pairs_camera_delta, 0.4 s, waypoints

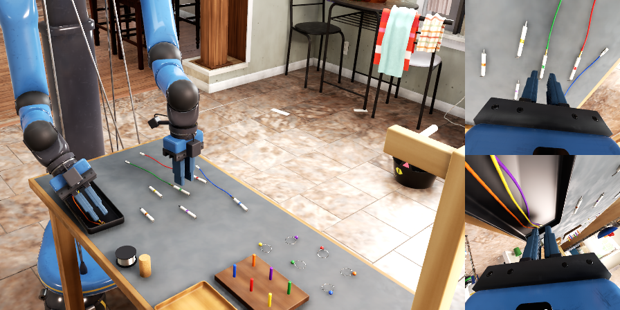R -309 134 1177, 61 80 -2, 76 -57 31, 13. L -123 57 1299, -3 88 48, 65 -34 67, 22. Camera 719, 3 -88 -48

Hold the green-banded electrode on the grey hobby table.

R: position x=+0 y=-7 z=-4 grip=+7 | L: position x=+0 y=+7 z=+4
